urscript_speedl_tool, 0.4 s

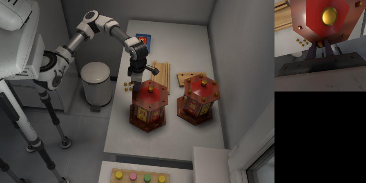R 30 903 762, 0 100 -1, -13 0 -99, 28. Base. Camera 1102, 3 78 63, 100 -3 0

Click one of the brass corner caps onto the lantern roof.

speedl(in_tool([0.000, 0.000, -0.025, 0.00, 0.00, 0.00]), a=5)
rq_move(186)
set_base([0.000, 0.000, 0.000])
